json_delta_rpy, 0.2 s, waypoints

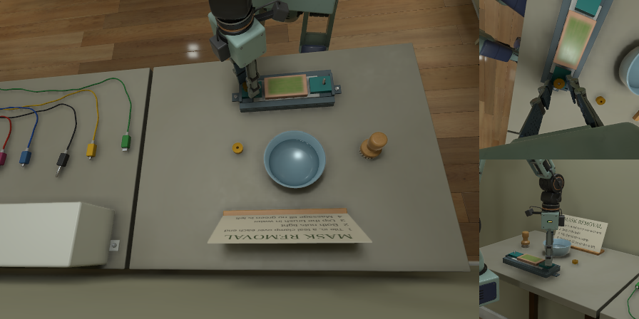R 364 8 61, -1 -1 -100, 65 76 -1, 36. Base. Camera 706 162 594, -27 -21 -94, -27 95 -14

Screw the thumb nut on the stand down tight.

{"arm": {"position": {"x": -0.1, "y": -0.2, "z": -0.2}, "rotation": {"roll": 0.5, "pitch": 0.1, "yaw": 15.0}, "grip": 0.12}, "base": {"forward": -0.1, "left": 0.0, "turn_left": 0.0}}
